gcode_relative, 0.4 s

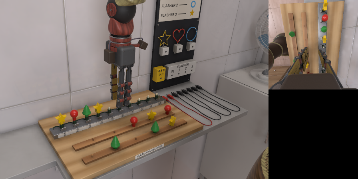R 561 279 126, 1 0 -100, 98 22 1, 40. Camera -124 525 518, 82 -36 -45, -38 -92 5

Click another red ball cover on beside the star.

G91 G1 X-26.3 Y-35.2 Z-16.8 A0.1 B0.2 C0.0 S40.4
